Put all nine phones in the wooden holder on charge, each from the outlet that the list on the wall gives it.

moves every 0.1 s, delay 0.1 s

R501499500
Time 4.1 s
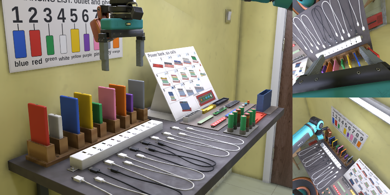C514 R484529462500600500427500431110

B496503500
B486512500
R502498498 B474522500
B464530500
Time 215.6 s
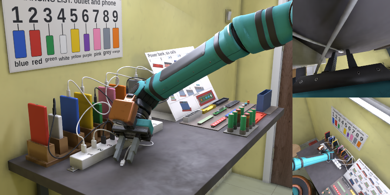C514 R482592450474561425594500467029

hold
hold
hold
hold
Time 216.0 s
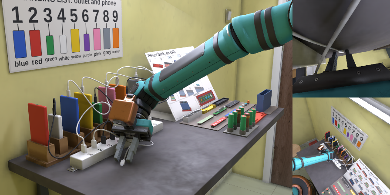C514 R482592450475560424595500468015

hold
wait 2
R500486499
R499472499500501500500
R496455498502502500500
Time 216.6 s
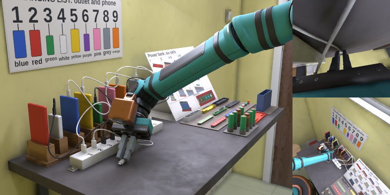C514 R482591450475560424595499468010

R493446496505504498500
R487443493512505496500
R483448491518506493500
R479456490523506490500
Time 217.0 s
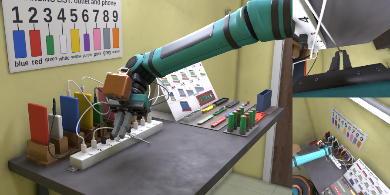C514 R479571449474568432593499463010

R478463491526506489500
R476468491527506488500
R476471492527506488500
R474474493527506487500
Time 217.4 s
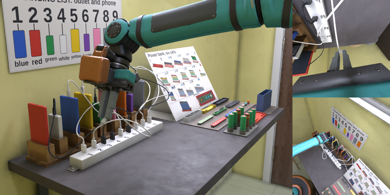C514 R471558446481589459590499456010

R473476494527506487500
R471478495527506486500
R470481495526506485500
R469484497526506485500
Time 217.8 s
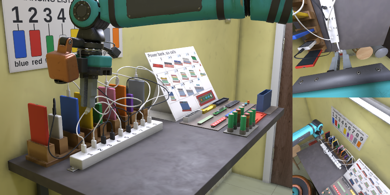C514 R462551444494599488587499450010

R469486499525505484500
R469488501525505483500
R468490503525504483500
R466493507526502483500
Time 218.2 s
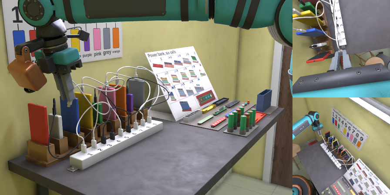C514 R448546443517596523582499443010

R464495510524501483500
R464498515519501486500
R467500517513500490500
R479500514
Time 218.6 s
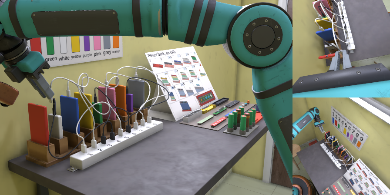C514 R436544446533583545581500442010

hold
hold
hold
hold
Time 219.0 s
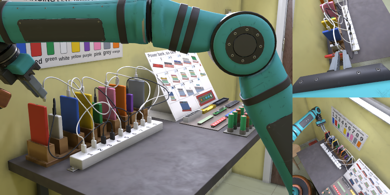C514 R431544450536579550581500442010

R494500505
R488500510
R484501513
R485502513
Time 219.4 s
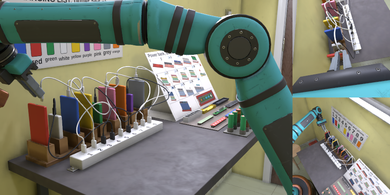C514 R429545451536579550581500442010

R491502509
R495503505
R499502502
R500502501
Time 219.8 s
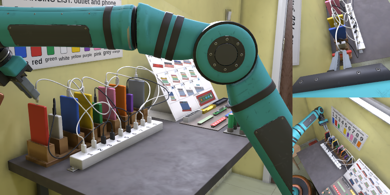C514 R424547455536579550581499442010

R501502500
R502502500
R502502499
R502503500
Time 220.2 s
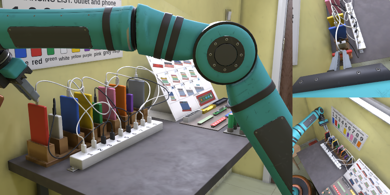C514 R424548455536579550581500442010

R501504500
R501504500
R501506500
R501508500
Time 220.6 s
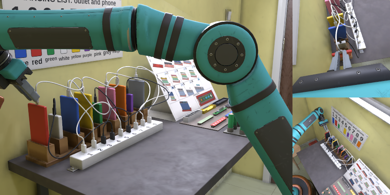C514 R424548455536578551581500442010

R501509501
R501511501
R502511501
R502508500
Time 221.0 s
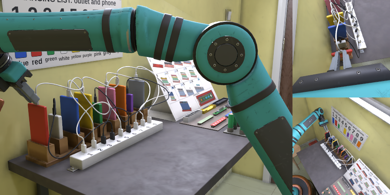C514 R424550455536578551581500442010

hold
hold
hold
R502503501
R502498501498501500519
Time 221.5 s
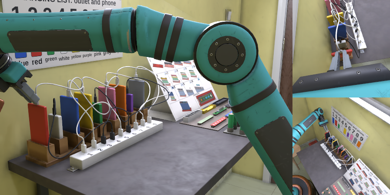C514 R424550455536578552582500442010

R502497501
hold
R503496500499500501500
R501496498
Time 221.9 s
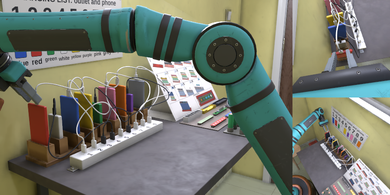C514 R424549455537578550581499441029

R496487492
R492474483
R496460470497500503500
R506453460494500505500
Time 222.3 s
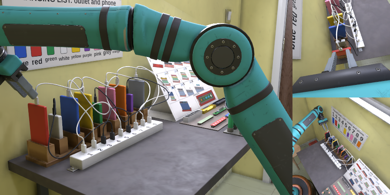C514 R422544451536579550581500442029

R522453454492500506500
R533460453492500506500
R537473460494500504500
R533484469
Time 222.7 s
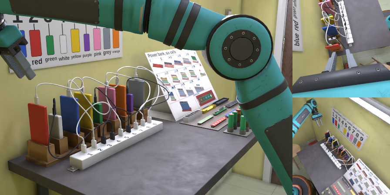C514 R427530437531585543581500442029

R521493483
hold
hold
R502499500
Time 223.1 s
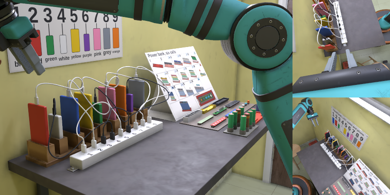C514 R436526429529586541581500442029

hold
hold
hold
hold
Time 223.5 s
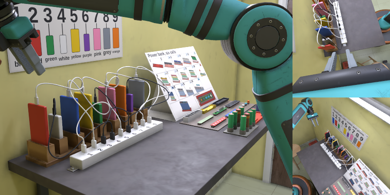C514 R436526429530586541581500442029

hold
hold
hold
hold
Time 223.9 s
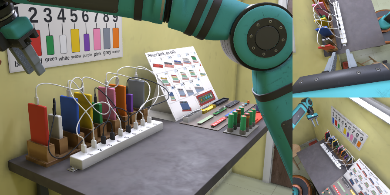C514 R436526429530586541581500442029

hold
hold
hold
hold
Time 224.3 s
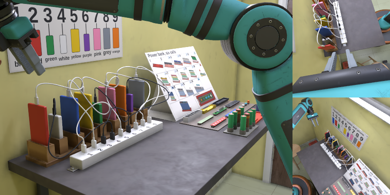C514 R436526429530586541581500442029

done
